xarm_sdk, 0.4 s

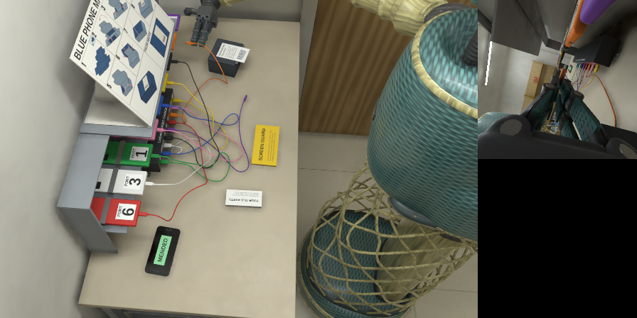R 857 -308 164, -16 99 0, 1 1 -100, 6. Base. Camera 298 850 1396, 17 -50 -85, -95 -33 0
arm.set_servo_cartesian([857.3, -308.1, 163.6, -89.7, -0.4, 9.0])
arm.set_gripper_position(44)
base.move(0.0, 0.0, 0.0)

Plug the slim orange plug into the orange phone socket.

arm.set_servo_cartesian([883.3, -300.8, 166.9, -89.8, 0.1, 8.5])
arm.set_gripper_position(0)
base.move(-0.1, 0.0, 0.0)
